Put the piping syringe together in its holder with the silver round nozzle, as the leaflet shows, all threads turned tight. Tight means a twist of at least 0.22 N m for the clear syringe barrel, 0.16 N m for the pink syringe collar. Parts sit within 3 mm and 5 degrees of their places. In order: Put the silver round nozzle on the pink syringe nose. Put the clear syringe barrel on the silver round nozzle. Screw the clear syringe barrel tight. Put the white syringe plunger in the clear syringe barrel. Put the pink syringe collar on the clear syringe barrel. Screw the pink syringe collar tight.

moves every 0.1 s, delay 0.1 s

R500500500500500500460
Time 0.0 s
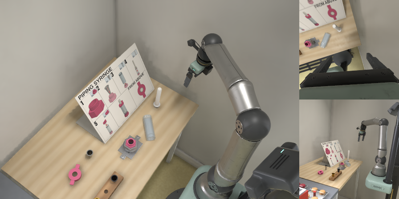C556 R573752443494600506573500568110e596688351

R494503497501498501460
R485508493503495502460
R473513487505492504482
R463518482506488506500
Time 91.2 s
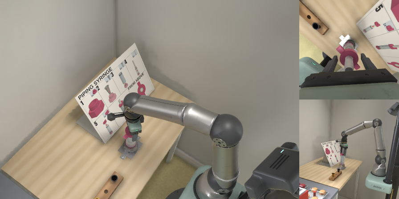C556 R506786392500600500470500595074e575691347

R500478500
R500466500499499502500
R499459499498499506500
R499462498496498513500
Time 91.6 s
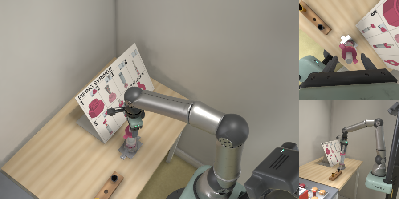C556 R506772392496600498469500595074e582689347

R498471497494497519500
R497479497493496521500
R497484496493496522500
R497486496492496522500
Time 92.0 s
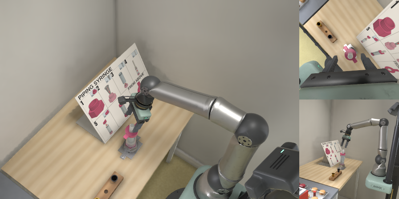C556 R504762390466593487464500593074e596688347

R499485497492496522500
R498485497492497521500
R499485496492497520500
R499487497493497517500
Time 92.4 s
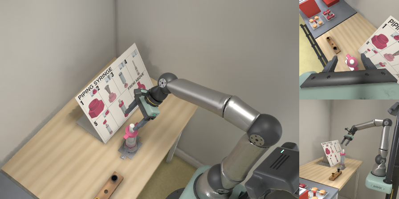C556 R504755388440575472459500591074e605688347

R500489498494498514500
R500493498495498510500
R500496498497498506500
R499498499499499503500
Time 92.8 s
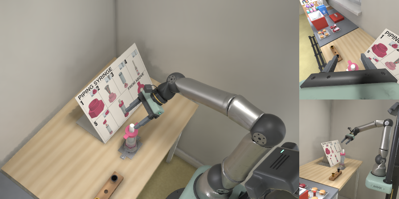C556 R504752388430562465456500590074e606688347

hold
hold
hold
hold
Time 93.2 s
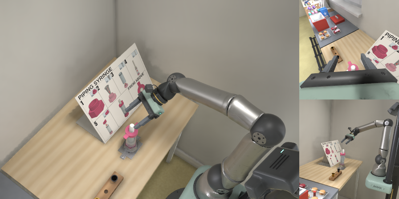C556 R504752387429562465456500590074e606688347

hold
hold
hold
hold
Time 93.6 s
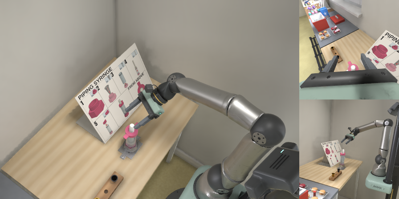C556 R504752387429562465456500590074e606688347

done
